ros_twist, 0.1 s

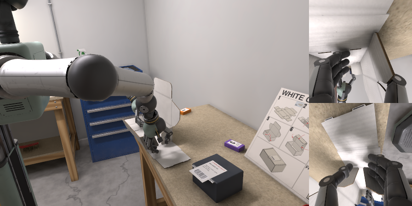R 547 -173 908, 26 27 -93, -96 4 -26, 37, tips 0 -28 145, 23 27 146, 0 26 147, -23 28 147. L 575 89 901, 28 -72 -64, 96 18 21, 55, tips 0 37 145, 23 -34 145, 0 -36 147, -23 -36 147. Base. Camera 315 -933 1367, 26 91 -33, 95 -30 -7

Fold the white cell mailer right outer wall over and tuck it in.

right_twist: {linear: {x: -0.003, y: 0.065, z: -0.003}, angular: {x: 0.23, y: -0.04, z: -0.33}}
right_gripper: {position: 0.037}
right_thumb: {thumb_x: 0.000, thumb_y: 0.000, thumb_z: 0.000}
right_index: {index_x: 0.000, index_y: 0.000, index_z: 0.000}
right_middle: {middle_x: 0.000, middle_y: 0.000, middle_z: 0.000}
right_ring: {ring_x: 0.000, ring_y: 0.000, ring_z: 0.000}
left_twist: {linear: {x: 0.000, y: 0.000, z: 0.000}, angular: {x: 0.00, y: 0.00, z: 0.00}}
left_gripper: {position: 0.053}
left_thumb: {thumb_x: 0.000, thumb_y: 0.000, thumb_z: 0.000}
left_index: {index_x: 0.000, index_y: 0.000, index_z: 0.000}
left_middle: {middle_x: 0.000, middle_y: 0.000, middle_z: 0.000}
left_ring: {ring_x: 0.000, ring_y: 0.000, ring_z: 0.000}
cmd_vel: {linear: {x: 0.000, y: 0.000}, angular: {z: 0.00}}
